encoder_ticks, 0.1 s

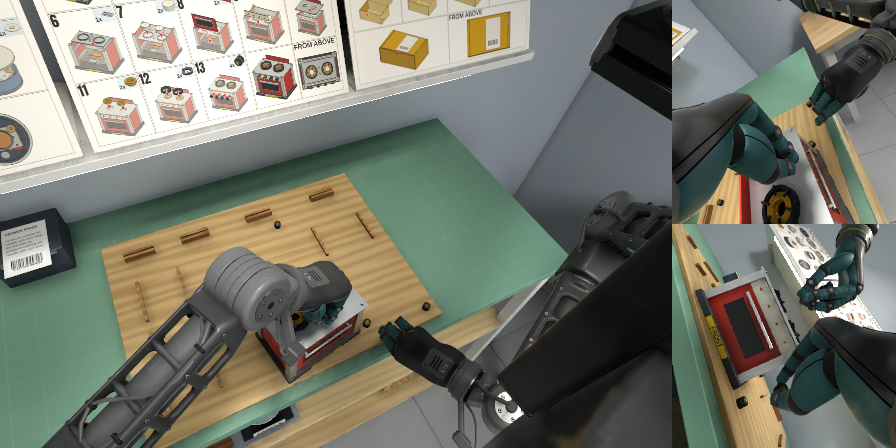R joints 38 43 -121 127 -65 -92 73, 294 -86 82, 77 -14 -62, 57 59 58, 3, tips 14 33 125, 16 58 125, 7 44 67, -10 41 59. L joints 42 46 -62 129 67 -63 -13, 346 26 177, 2 -5 -100, -11 99 -5, 0, tips 15 -40 124, 24 -49 125, 6 -49 125, -10 -41 61. Torso joints 540. Base. Camera 113 222 798, 48 -39 -79, -55 -83 9
2485,2532,672,3495,1309,1001,2880,3,14,33,125,16,58,125,7,44,67,-10,41,59,2521,2571,1345,3520,2812,1335,1896,0,15,-40,124,24,-49,125,6,-49,125,-10,-41,61,540,0,0,2048

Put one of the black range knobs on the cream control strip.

2497,2497,654,3472,1273,1029,2801,0,15,40,123,17,51,124,7,44,67,-10,41,59,2520,2572,1345,3520,2812,1335,1896,0,15,-44,123,23,-48,124,6,-48,124,-10,-41,61,540,0,0,2048
